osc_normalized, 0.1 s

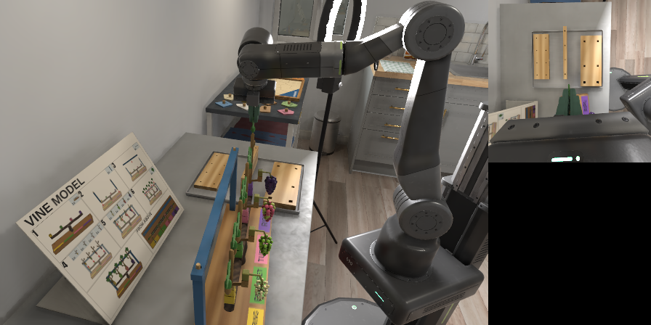R 372 -379 320, -15 -28 -95, -87 50 -1, 2. Base. Camera 742 434 692, -34 -79 -51, -93 37 4

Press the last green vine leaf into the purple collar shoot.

[-0.003, 0.135, 0.083, -0.001, -0.005, 0.008, 1.00, 0.000, 0.000, 0.000]
